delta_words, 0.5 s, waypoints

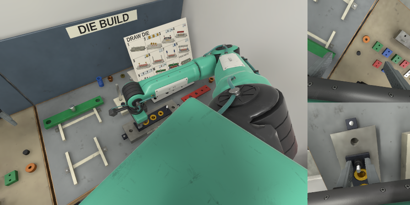R -71 623 350, 0 100 0, -53 -1 85, 27. L -493 432 195, 0 100 0, -57 0 -82, 110. Base. Head -47 53. Camera 685, 0 80 60, 100 0 0

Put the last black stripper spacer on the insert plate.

R right 11 up 44 away 15 tipaway 1 tipright 1 open 9 L right 0 B500500500 E501500
